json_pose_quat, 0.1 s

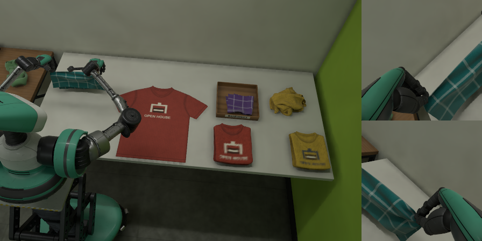R 645 -103 969, 16 4 -99, 97 18 17, 0, tips 14 42 123, 22 46 124, 7 53 126, -11 42 119, -28 49 109. L 641 142 968, 18 -3 -98, -97 16 -18, 0, tips 15 -41 124, 22 -50 126, 3 -45 125, -12 -47 122, -28 -49 109. Base. Camera -512 -664 2262, 57 4 -82, 10 -99 2
{"right": {"position": [0.645, -0.103, 0.969], "rotation": [0.051, 0.638, 0.766, 0.066], "gripper": 0.000, "thumb": [0.014, 0.042, 0.123], "index": [0.022, 0.046, 0.124], "middle": [0.007, 0.053, 0.126], "ring": [-0.011, 0.042, 0.119], "little": [-0.028, 0.049, 0.109]}, "left": {"position": [0.641, 0.142, 0.968], "rotation": [0.058, -0.643, 0.760, -0.069], "gripper": 0.000, "thumb": [0.015, -0.041, 0.124], "index": [0.022, -0.050, 0.126], "middle": [0.003, -0.045, 0.125], "ring": [-0.012, -0.047, 0.122], "little": [-0.028, -0.049, 0.109]}, "base": [0.000, 0.000, 0.000]}

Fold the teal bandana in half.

{"right": {"position": [0.639, -0.104, 0.963], "thumb": [0.021, 0.078, 0.102], "index": [0.019, 0.026, 0.113], "middle": [0.005, 0.039, 0.119]}, "left": {"position": [0.635, 0.142, 0.962], "thumb": [0.020, -0.080, 0.102], "index": [0.018, -0.025, 0.113], "middle": [0.005, -0.036, 0.119], "ring": [-0.012, -0.047, 0.121]}}
